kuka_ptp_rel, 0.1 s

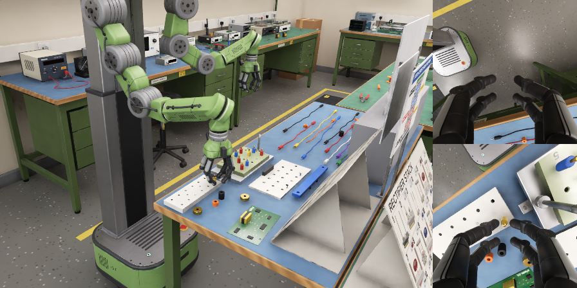R joints -4 22 2 81 131 133 75, 547 -166 842, -1 0 -100, 50 86 0, 17, tips 19 -17 146, 18 16 146, -18 17 146, -18 -17 146. L joints 70 -12 58 67 121 147 -60, 220 580 920, 0 0 -100, 36 93 0, 30, tips 18 23 146, 18 -23 147, -18 -23 147, -18 23 147. Torso joints 761. Base. Camera 1146 -1034 1472, -52 74 -43, 81 58 3

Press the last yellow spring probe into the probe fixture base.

R: PTP_REL {A1 0.01, A2 0.00, A3 -0.05, A4 -0.07, A5 0.12, A6 -0.19, A7 0.12}
R: GRIP(17.1)
L: GRIP(30.0)
